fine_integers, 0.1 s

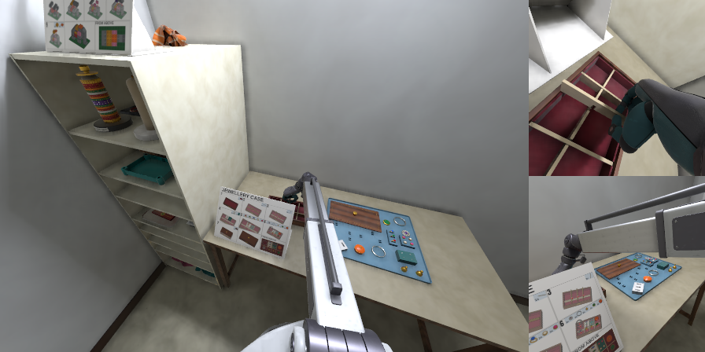R 777 -180 69, -5 -9 -99, 52 85 -10, 0, tips 17 39 103, 20 53 102, 7 33 70, -8 29 64, -17 31 56. Base. Camera 38 151 934, 76 -17 -63, -22 -98 0
77722,-18040,6908,-8505,-29956,1535,0,1733,3909,10340,1983,5277,10233,682,3279,7008,-757,2859,6402,-1658,3133,5636,0,0,0

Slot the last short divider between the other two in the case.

77709,-18081,6904,-8731,-29976,1461,0,2030,5701,9041,2302,3915,9186,677,3244,7061,-770,2925,6229,-1648,3088,5776,-6,18,-1
